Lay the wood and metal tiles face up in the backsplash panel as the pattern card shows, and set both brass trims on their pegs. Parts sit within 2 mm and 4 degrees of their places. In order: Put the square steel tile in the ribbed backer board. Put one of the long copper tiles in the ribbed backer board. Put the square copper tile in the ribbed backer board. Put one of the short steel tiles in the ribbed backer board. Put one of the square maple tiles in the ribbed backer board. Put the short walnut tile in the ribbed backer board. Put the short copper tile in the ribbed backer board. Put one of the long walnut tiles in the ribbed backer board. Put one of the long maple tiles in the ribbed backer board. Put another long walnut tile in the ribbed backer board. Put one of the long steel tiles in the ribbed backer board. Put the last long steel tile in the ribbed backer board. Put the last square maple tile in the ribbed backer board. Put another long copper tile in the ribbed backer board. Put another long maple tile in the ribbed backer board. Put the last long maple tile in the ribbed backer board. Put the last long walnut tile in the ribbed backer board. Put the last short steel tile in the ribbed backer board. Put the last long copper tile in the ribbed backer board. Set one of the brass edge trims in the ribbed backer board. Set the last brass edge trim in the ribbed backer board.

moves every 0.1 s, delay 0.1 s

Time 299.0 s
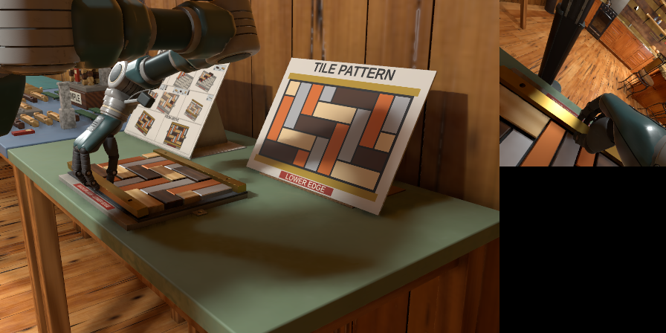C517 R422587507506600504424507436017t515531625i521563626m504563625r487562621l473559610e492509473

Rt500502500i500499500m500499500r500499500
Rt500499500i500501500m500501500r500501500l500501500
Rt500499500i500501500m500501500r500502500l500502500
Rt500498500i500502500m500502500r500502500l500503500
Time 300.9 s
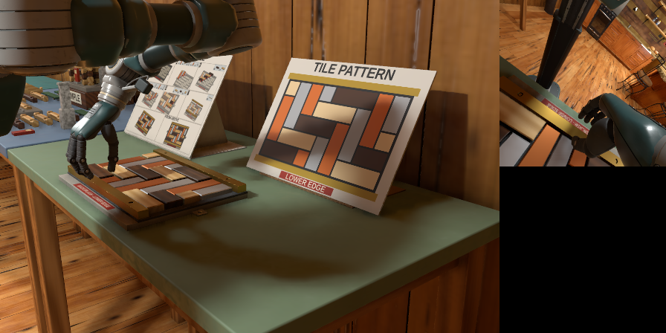C517 R420576506506600504424507436042t515519625i521576626m504576626r487576622l472578610e493503472

R479455485e499474499
R478460485r500501500e497478500
R481467487e497482500
R486476490e496487501
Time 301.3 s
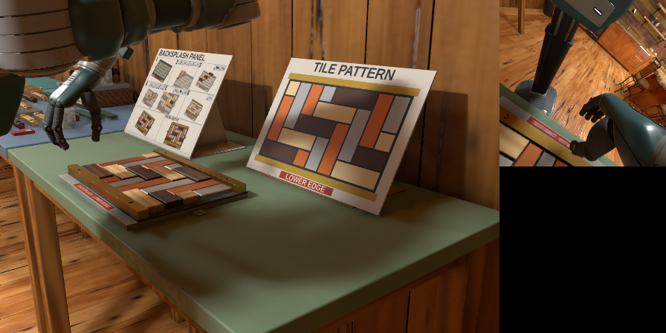C517 R413560500506600504424507436050t515515625i521579625m504579626r488580622l472581610e492494472

R490484493e498491500
R493491495
R495495497
hold
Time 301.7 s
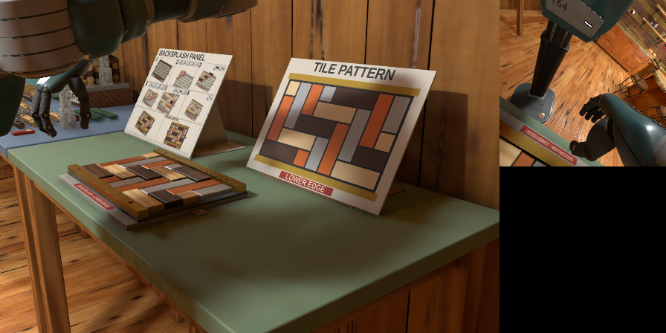C517 R410555498506600504424507436050t515515625i521580625m504579626r488580622l472581610e491491472

R498499499
hold
hold
R499500500
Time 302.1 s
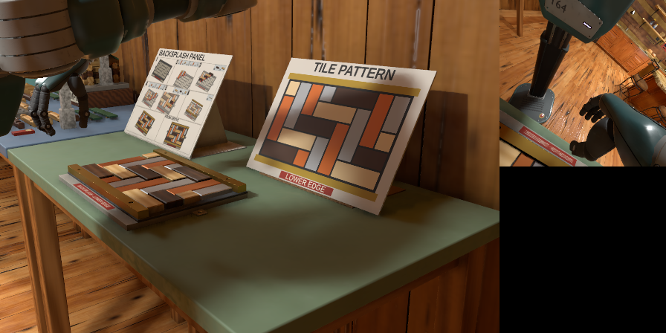C517 R410555498506600504424507436050t515515625i521580625m504579626r488580622l472581610e491491472

hold
hold
hold
hold
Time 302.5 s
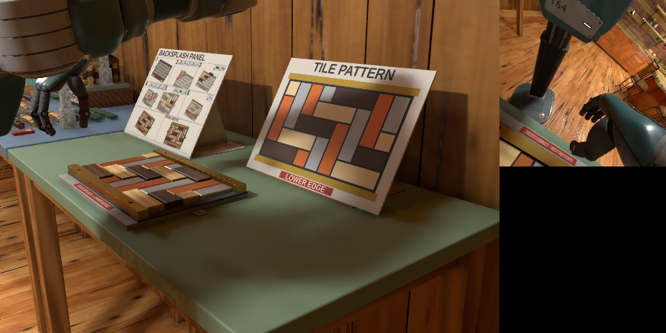C517 R410555498506600504424507436050t515515625i521580625m504579626r488580622l472581610e491491472

done
